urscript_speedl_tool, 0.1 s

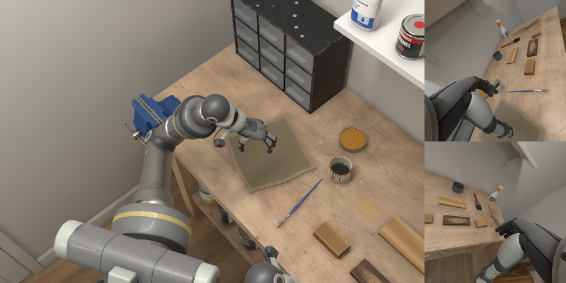R 92 1106 283, 0 100 0, 99 0 -11, 81, tips 13 -10 103, 18 89 104, 3 90 105, -11 90 102, -24 88 86. L -9 1199 741, 0 100 0, -100 0 5, 66, tips 13 1 105, 20 -76 105, 5 -80 105, -9 -34 56, -18 -33 50. Camera 1444, -9 84 54, 99 11 0

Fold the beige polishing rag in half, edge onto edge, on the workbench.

speedl(in_tool([0.000, 0.000, 0.000, 0.00, 0.00, 0.00]), a=5) # right
rq_move(0) # right
set_thumb([0.000, 0.000, 0.000]) # right
set_index([0.000, 0.000, 0.000]) # right
set_middle([0.000, 0.000, 0.000]) # right
set_ring([0.000, 0.000, 0.000]) # right
set_little([0.000, 0.000, 0.000]) # right
speedl(in_tool([-0.191, -0.053, 0.116, 0.02, -0.08, -0.32]), a=5) # left
rq_move(106) # left
set_thumb([0.000, -0.033, 0.001]) # left
set_index([0.000, 0.041, -0.002]) # left
set_middle([0.000, 0.034, 0.000]) # left
set_ring([0.000, 0.000, 0.000]) # left
set_little([0.000, 0.000, 0.000]) # left
